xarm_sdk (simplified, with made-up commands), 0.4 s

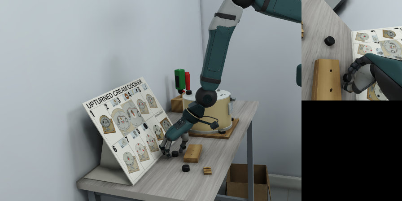R 537 -296 18, -5 -34 -94, 99 -11 -1, 36, tips 15 21 125, 24 72 125, 7 73 125. Base. Camera 1092 635 499, -44 -86 -25, -87 48 -10
arm.set_servo_cartesian([536.7, -296.0, 17.8, -179.4, 20.3, 83.9])
arm.set_gripper_position(321)
arm.move_thumb(14.9, 21.3, 124.6)
arm.move_index(23.5, 72.0, 125.0)
arm.move_middle(6.9, 73.0, 125.2)
base.move(0.0, 0.0, 0.0)

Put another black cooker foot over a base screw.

arm.set_servo_cartesian([536.4, -296.9, 15.7, -179.4, 20.3, 83.9])
arm.set_gripper_position(228)
arm.move_thumb(14.9, 27.3, 124.6)
arm.move_index(23.7, 67.5, 125.3)
arm.move_middle(6.9, 68.0, 125.2)
